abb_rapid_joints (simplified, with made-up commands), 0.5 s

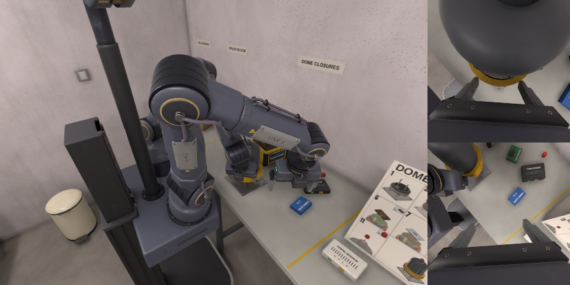R joints -15 -6 -42 117 -5 55 99, 326 -346 1067, 18 25 -95, 81 -59 0, 106. L joints -51 61 16 99 -56 65 -35, 318 -120 939, 34 29 -90, 66 -75 1, 88. Torso joints 573. Base. Camera -90 -644 1548, 40 74 -54, 86 -51 -7
T_ROB_R: MoveAbsJ [-14.8,-5.7,-41.7,117.3,-4.9,55.4,99.2], v10, fine, tool0;
T_ROB_R: g_MoveTo 106.3;
T_ROB_L: MoveAbsJ [-50.9,61.0,16.5,98.5,-55.8,65.2,-35.4], v10, fine, tool0;
T_ROB_L: g_MoveTo 88.4;
Set_torso [573.1];
Set_base [0.0,0.0,0.0];

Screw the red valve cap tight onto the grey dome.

T_ROB_R: MoveAbsJ [-14.7,-5.5,-41.9,117.2,-4.7,55.4,99.0], v10, fine, tool0;
T_ROB_L: MoveAbsJ [-48.6,52.7,16.5,117.2,-74.3,51.8,-45.9], v150, fine, tool0;
T_ROB_L: g_MoveTo 85.1;
Set_base [0.0,-0.1,0.0];
